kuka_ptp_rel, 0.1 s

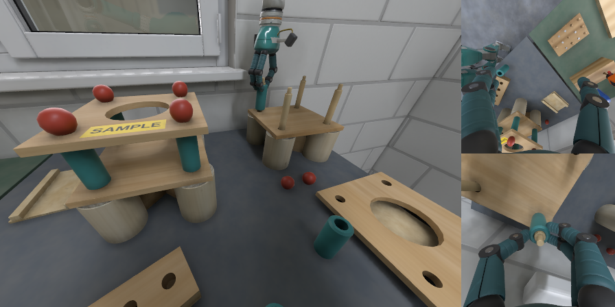R joints 75 83 -68 73 99 -84 -85, 494 -505 204, 0 2 -100, -4 100 2, 23, tips 0 -20 144, 12 20 146, -12 20 146. L joints 111 88 -94 109 -72 83 61, 429 332 294, 0 0 -100, 94 34 0, 126, tips 0 75 146, 12 -74 147, -12 -74 147. Torso joints 473. Base. Head -43 34. Camera 173 -60 303, 60 -56 -57, -68 -73 0

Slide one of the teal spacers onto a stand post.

R: PTP_REL {A1 -0.07, A2 -0.13, A3 -0.03, A4 -0.21, A5 -0.02, A6 0.08, A7 -0.12}
R: GRIP(8.2)
L: PTP_REL {A1 0.00, A2 -0.06, A3 0.00, A4 -0.05, A5 0.00, A6 0.01, A7 0.01}
